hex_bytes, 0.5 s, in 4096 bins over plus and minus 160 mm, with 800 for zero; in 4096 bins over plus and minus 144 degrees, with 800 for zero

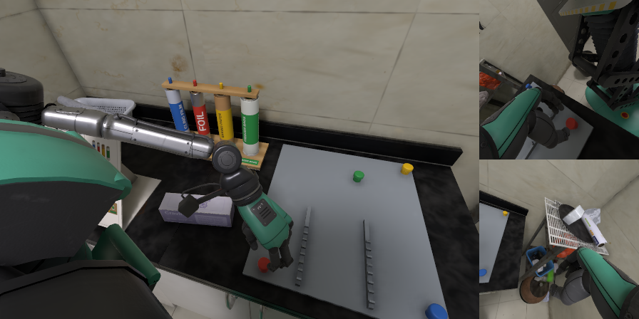R 463 215 -16, 0 100 0, 76 0 65, 11, tips 14 28 124, 15 65 125, 7 44 74, -10 41 66, -22 39 60. L 24 469 216, 0 100 0, -70 0 71, 36, tips 15 -22 124, 23 -72 126, 6 -73 126, -10 -40 66, -21 -39 60. Base. Head 42 40. Camera 1346, -4 69 73, 100 5 0

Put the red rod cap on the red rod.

800800800800800800E168008008008008008008008008008008008008008008007ED80295A800800800A19800800800800800800800800800800800800800800800800800800800800
